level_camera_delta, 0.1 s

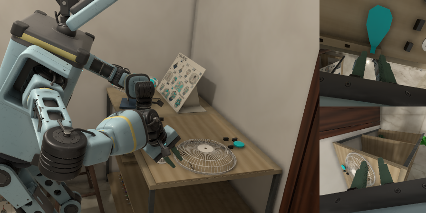R 92 580 964, 53 80 29, -68 60 -42, 23. L -33 679 1357, 0 100 0, 29 0 -96, 26. Base. Camera 754, 3 37 93, 100 -7 0

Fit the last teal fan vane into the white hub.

R500500500 L500508501 B500500500
